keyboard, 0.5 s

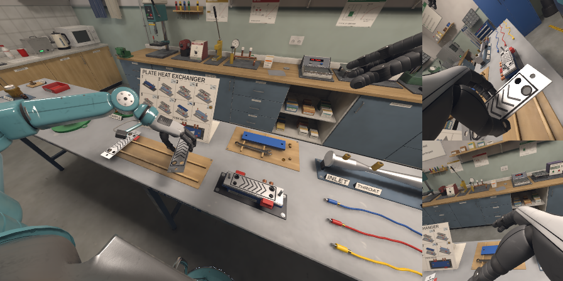R 235 79 237, -67 61 42, 59 9 81, 96, tips 15 -12 123, 21 106 124, 4 106 125. L -105 372 345, 20 98 1, -97 20 11, 51, tips 15 -14 124, 21 -80 125, 4 -80 125. Base. Head 22 44. Camera 498, 0 69 72, 100 0 0

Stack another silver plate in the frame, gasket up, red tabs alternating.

L> d64 r12 s28 k5 q19 l5 x15
